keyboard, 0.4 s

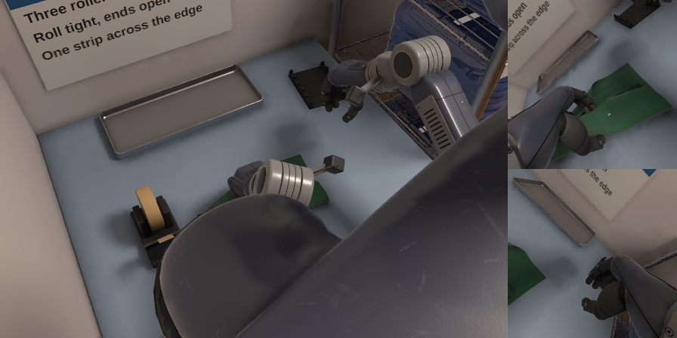R 144 703 704, -5 100 7, -61 -9 79, 24, tips 15 27 124, 24 66 125, 6 66 125, -10 40 66, -22 39 59. L -10 774 533, 0 100 1, 42 1 -91, 45, tips 15 -17 124, 23 -77 125, 6 -77 125, -10 -43 56, -22 -42 51. Base. Camera 1643, -3 78 62, 100 3 0

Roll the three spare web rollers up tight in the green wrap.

L> s1 q1 x15
